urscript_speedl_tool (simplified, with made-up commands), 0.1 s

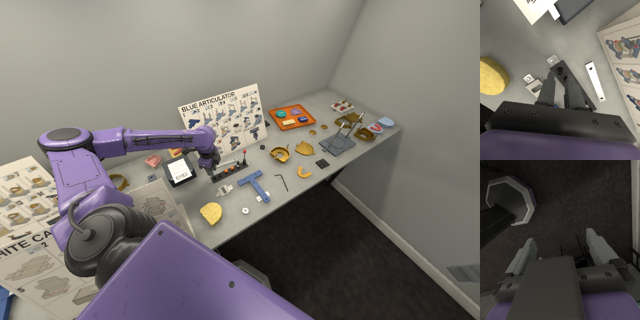R 521 420 35, 0 100 0, 96 0 27, 94. L -128 603 410, 0 100 0, 25 0 97, 21. Base. Head 29 52. Camera 674, 0 79 62, 100 0 0

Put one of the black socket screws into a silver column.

right: speedl(in_tool([0.000, 0.000, 0.000, 0.00, 0.00, 0.00]), a=5)
right: rq_move(0)
left: speedl(in_tool([0.005, 0.000, 0.088, 0.00, 0.00, 0.00]), a=5)
left: rq_move(198)
set_base([0.000, 0.000, 0.00])
set_head([0.00, 0.00])
